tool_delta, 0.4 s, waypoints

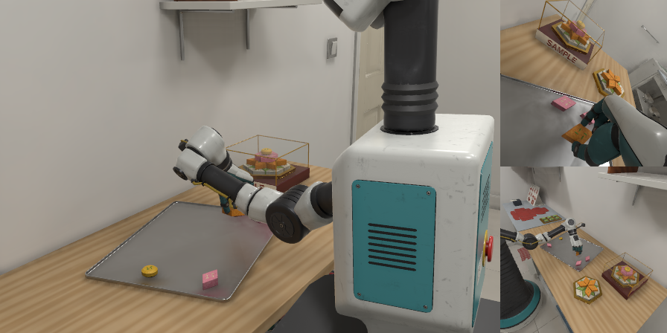R -55 548 1316, -2 100 -1, 67 2 74, 15, tips 15 26 124, 15 70 125, 7 43 68, -10 40 61, -21 40 55. Base. Camera 610, -1 32 95, 100 2 0

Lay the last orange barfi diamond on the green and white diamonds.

R464584485507500513485t501506499i501494499m500501498r500501498l500500499 B500500500
